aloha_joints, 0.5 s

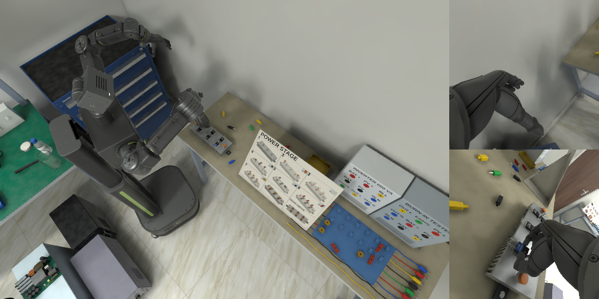R joints 113 -4 -133 94 108 -80 160, 452 -37 48, -7 5 -100, 18 -98 -6, 8, tips 15 24 91, 15 52 92, 6 37 54, -9 35 48, -18 34 44. L joints 147 78 -118 119 90 -81 40, 448 331 312, 0 0 -100, -100 0 0, 81, tips 13 10 103, 18 -89 104, 3 -90 105, -11 -90 102, -24 -88 86. Torso joints 677. Base. Camera 186 -795 1211, 21 43 -88, 84 -55 -7
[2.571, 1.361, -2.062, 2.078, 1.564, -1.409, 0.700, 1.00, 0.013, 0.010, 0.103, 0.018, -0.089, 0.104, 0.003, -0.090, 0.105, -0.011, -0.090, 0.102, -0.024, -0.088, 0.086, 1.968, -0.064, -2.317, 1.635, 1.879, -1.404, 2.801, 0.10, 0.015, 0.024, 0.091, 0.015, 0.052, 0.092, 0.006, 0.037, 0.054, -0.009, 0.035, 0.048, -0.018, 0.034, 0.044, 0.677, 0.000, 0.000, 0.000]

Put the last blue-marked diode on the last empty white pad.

[2.571, 1.361, -2.062, 2.077, 1.565, -1.409, 0.699, 1.00, 0.013, 0.010, 0.103, 0.018, -0.089, 0.104, 0.003, -0.090, 0.105, -0.011, -0.090, 0.102, -0.024, -0.088, 0.086, 1.947, -0.050, -2.303, 1.646, 1.837, -1.405, 2.802, 0.00, 0.014, 0.027, 0.089, 0.016, 0.048, 0.090, 0.005, 0.037, 0.055, -0.009, 0.035, 0.048, -0.018, 0.034, 0.044, 0.677, 0.000, 0.000, 0.000]
